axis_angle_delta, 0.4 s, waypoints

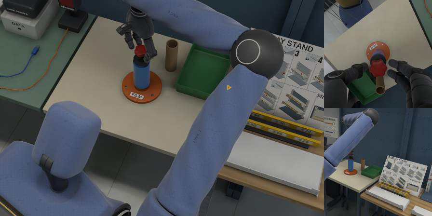R 608 202 217, 0 0 -100, 33 94 0, 53, tips 0 -38 176, 15 37 178, -15 37 178. Camera -167 -453 1445, 44 31 -84, 62 -79 2

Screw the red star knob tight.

position: 0.2 0.0 0.0; rotation: 0.00 0.00 1.00 44.5; gripper: 5.3; thumb: 0.0 -0.1 0.0; index: 0.0 0.0 0.0; middle: 0.0 0.0 0.0
